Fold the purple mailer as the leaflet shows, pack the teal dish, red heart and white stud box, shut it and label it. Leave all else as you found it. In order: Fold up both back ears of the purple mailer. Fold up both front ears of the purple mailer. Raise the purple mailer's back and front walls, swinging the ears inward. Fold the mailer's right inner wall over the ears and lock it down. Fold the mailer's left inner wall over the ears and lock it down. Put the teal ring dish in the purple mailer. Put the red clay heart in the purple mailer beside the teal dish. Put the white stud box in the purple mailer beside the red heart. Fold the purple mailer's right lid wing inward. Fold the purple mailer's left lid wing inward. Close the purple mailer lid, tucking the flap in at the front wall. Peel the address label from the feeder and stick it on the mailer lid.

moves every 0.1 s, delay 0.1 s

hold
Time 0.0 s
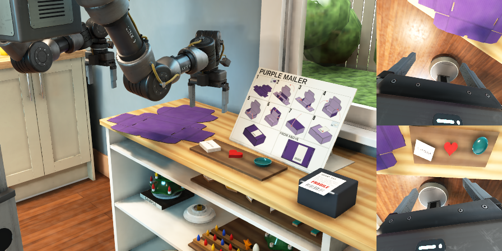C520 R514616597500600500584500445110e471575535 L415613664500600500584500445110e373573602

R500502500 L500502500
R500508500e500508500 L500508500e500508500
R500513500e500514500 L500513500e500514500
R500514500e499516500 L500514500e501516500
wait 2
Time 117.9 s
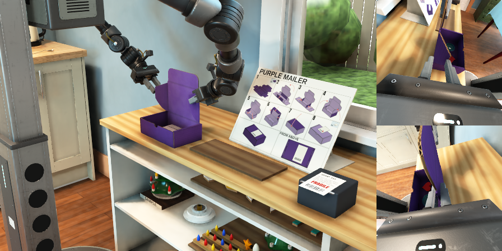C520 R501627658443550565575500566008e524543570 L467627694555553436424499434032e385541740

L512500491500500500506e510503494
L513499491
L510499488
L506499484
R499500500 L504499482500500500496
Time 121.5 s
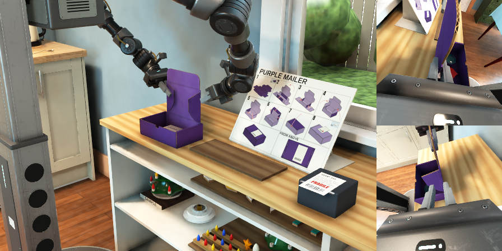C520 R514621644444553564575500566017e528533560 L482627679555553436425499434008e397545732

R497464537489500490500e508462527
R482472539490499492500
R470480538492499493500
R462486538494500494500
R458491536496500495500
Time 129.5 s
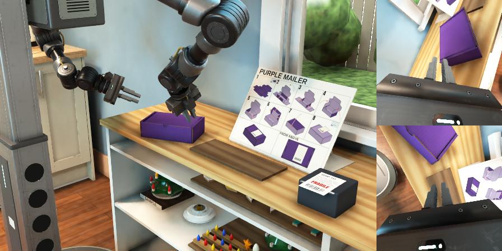C520 R502630613528581551574448543012e521539535 L449631680591542502466577446014e351573721

R535497448502509487500 L508494505489503506500
R534497448503509487503 L507494505489504506500
R535497448503509487500e487498473 L507493504489504506500
R534497449503508487504e489498479 L507493505489503506500
R534497450502508487500 L507494505489503506500
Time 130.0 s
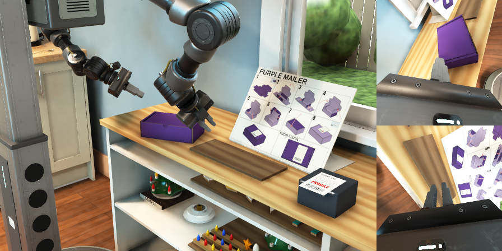C520 R518629587552572547566432531015e513539517 L453628682585551489455561435000e354564731

R533497450502509488500 L507494505489503506500
R534497449502509488500 L507493505489504506500
R534497448503509487503e485503482 L507493505488504506500
R534497448502509487500e483505481 L507493505488503507500
R534497447502509487500e484506484 L507493505489503507500
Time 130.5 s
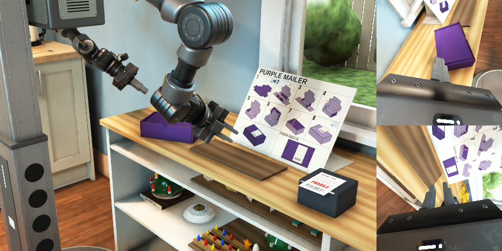C520 R533628563571557541554418520019e507538508 L456625684579556475446543428000e358555738

R533497449502509488500e485507487 L507492504489504506500
R533497449502509488504e483509487 L508492505489504506500
R533497449502509488500e480511486 L508493505489503506500
R533497448502509488500e479514488 L507492505489503506500
R533497448502510488500e478517491 L507492504489503506500
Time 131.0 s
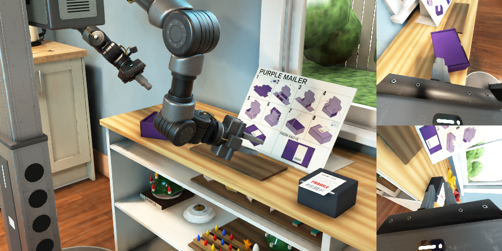C520 R549626537586540531538408511023e499541501 L460621687571559460438523425000e364548742

R532497448502510488503 L507492504489503506500
R532497447502510488500 L507492504489504506500
R531498451502509488500 L506492505489503505500
R521499467 L504495503493502504500
R508500486501504497500
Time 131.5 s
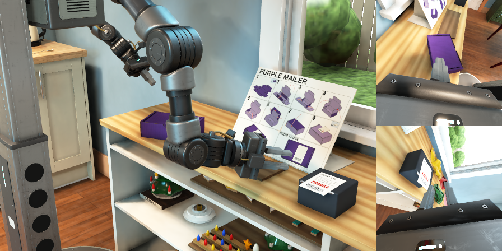C520 R564624511596520518520402504026e489551500 L463617689562557446433503426000e369543743

hold
R499501501500501500500 L499500501
hold
hold
hold
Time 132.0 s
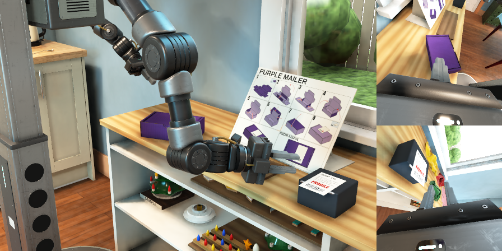C520 R566624508597517516517402503026e488553501 L463617689561557444432499426000e370543743

R500502500 L500502500
R500508501e501508500 L500508500e502506501
R500517501e501517500 L500517500e502515501
R500525500e500525501 L500525500e502523500
R501528500e497529503 L500529500e501526498
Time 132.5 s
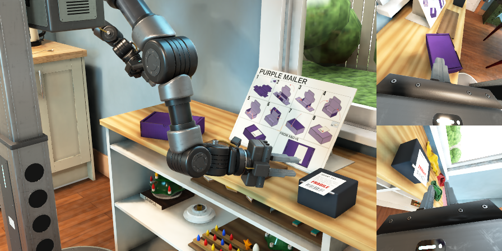C520 R566628508597518516517402503026e488557501 L463620689561557444432500426000e371545743

R500526500e497527502 L500527500e501525498
R499522500e499523500 L500522499e500523500
R499519499e502519498 L500518499e500521501
R500515500e504514496 L500514500e499517503
Re504507497
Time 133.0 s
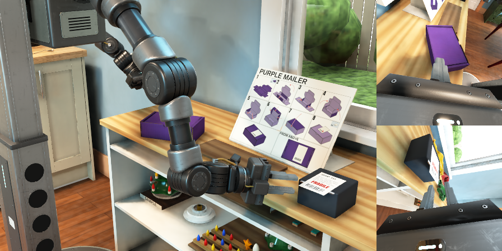C520 R566640508597517516517402503026e487569502 L464632689561557444432500426000e371557743

R500501500
hold
L499501500
hold
R501501500
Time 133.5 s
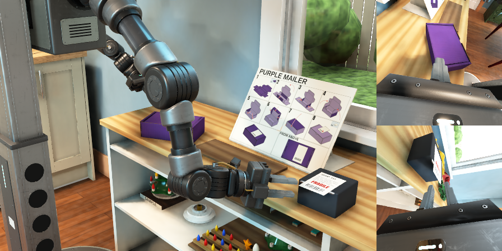C520 R566641508597517516517402503026e488570501 L464634689561557444432500426000e371559744

R513503503500499500500
R531505508500497500500
R538505512500496500500
R532505513
R518503510
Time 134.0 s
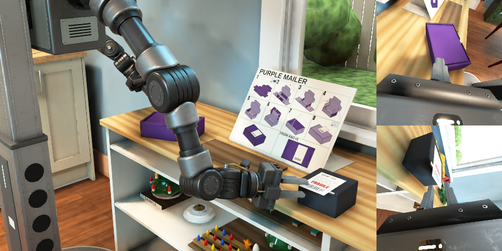C520 R575643510597517519517401503026e489574505 L463634689561557444433500426000e371559744

R508501505
hold
R500500500500499500474
R500500500
R500500500500500500500
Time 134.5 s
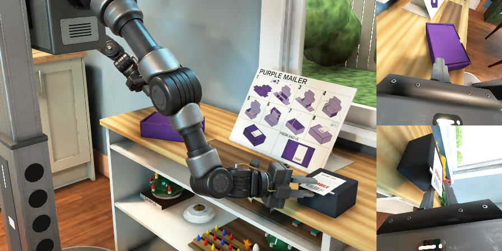C520 R580644512596517520517402503026e490576508 L463634689561557444432500426000e371559744

hold
hold
hold
hold
R498498498
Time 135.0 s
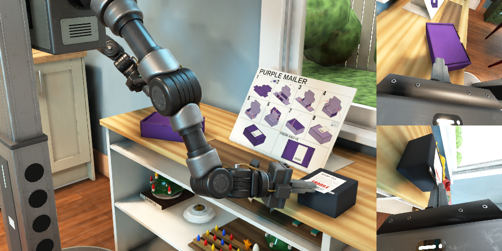C520 R580644513597517520516401504001e490577508 L464634689561557444433500426000e371559744

R496494496
R492488493
R489481490
R486472486
R484464484
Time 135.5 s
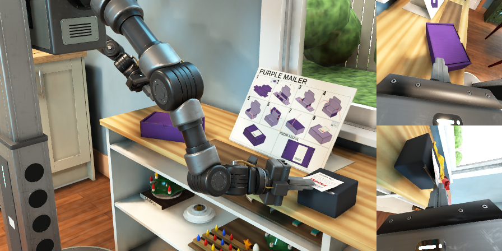C520 R577640510596517520517402504000e491570503 L464634689561557444432500426000e371559744

R488469488
R494483494
hold
hold
R500500500
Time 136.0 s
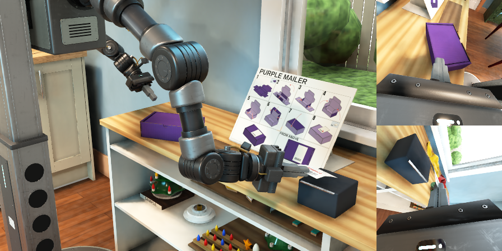C520 R573629506596518520517402503000e493558496 L463634689561557444432500426000e371559744

hold
hold
hold
R488499520500498500500 L500499500
R476498539500496500500 L500498500500501500500
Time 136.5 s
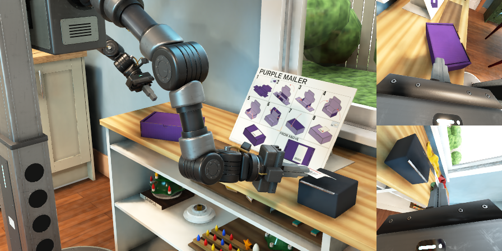C520 R573629506596518520517402503000e493558496 L464634689561557444432500426000e371559744

R469497552500495500500e497498497 L501497501
R468497553500495500500e491503495 L500497501500502500500
R467498553500495500500e487509494 L500497501
R467499553500495500500e484513495
R468499553500495500500e481517496 L501498500500501500500
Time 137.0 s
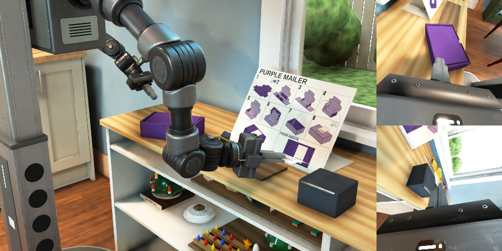C520 R560628528595518526517402505000e491558495 L464633689560557443431500428000e372558744

R467499553501495499500e477521497 L501498500
R467500552500495499500e473525498 L500499501
R467500552500495500500e470527499 L500499501500501500500
R467500552500495500500e467529502 L500498500
R467500552501495500500e472530508 L500498500
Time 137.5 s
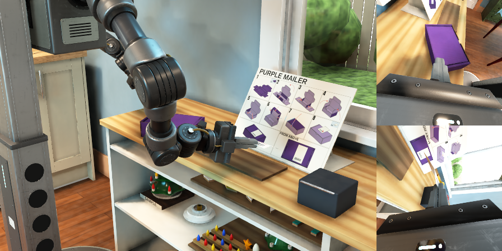C520 R545628554593518533517402506000e480568494 L464632690559557442430500428000e372558744

R468500551501495499500 L500498500
R467501553500495500500 L501498501500501500500
R467502552500495500500
R467502552500495500500 L501498500
R467501551500495500500 L500498500500501500500
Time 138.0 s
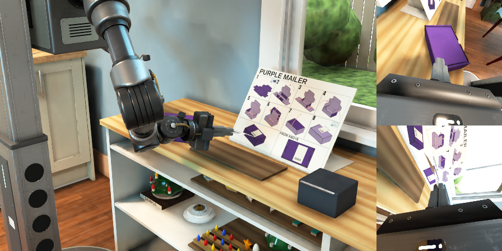C520 R530628579590518539516402507000e468583501 L464631690558557441429500429000e373557744

R466501552500495500500
R467501551500495500500e482528530 L500499501
R466502552501495500500e482527533 L500499500
R467502551501495500500 L501498500500501500500
R466502551500495500500 L501498500
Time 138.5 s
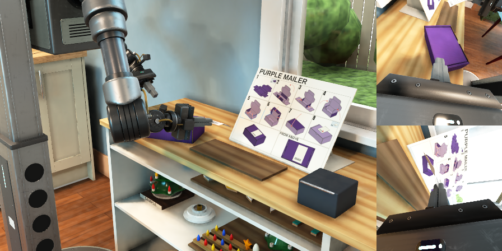C520 R515629604587518546516402508000e459598515 L464631690558557441429500430000e373556745

R465503550500495500500
R465503550500495500500 L499499500500501500500
R465504549500495500500 L500498501
R465503550500495500500e480515540
R465504549500495500500e480512540 L501498500
